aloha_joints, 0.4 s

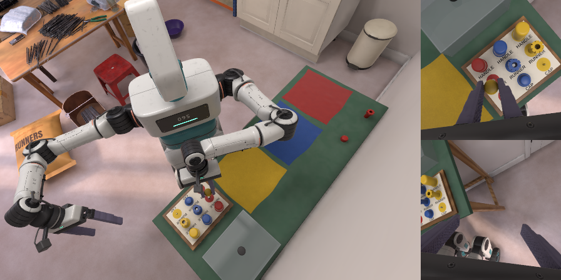R joints 110 85 -85 101 -67 96 -153, 410 -396 910, 20 35 -92, -6 -93 -37, 128. L joints 105 13 -82 103 -86 97 -94, 414 -7 884, 24 -1 -97, -7 -100 -1, 29. Torso joints 182. Base. Camera 624 16 1702, -45 6 -89, 32 94 -10
[1.838, 0.228, -1.431, 1.795, -1.509, 1.699, -1.639, 0.22, 1.923, 1.487, -1.490, 1.762, -1.172, 1.678, -2.665, 1.00, 0.182, 0.000, 0.000, 0.000]

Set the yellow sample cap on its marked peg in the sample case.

[1.844, -0.039, -1.446, 1.508, -1.550, 1.654, -1.779, 0.18, 1.923, 1.487, -1.489, 1.760, -1.170, 1.678, -2.666, 1.00, 0.181, 0.000, 0.000, 0.000]
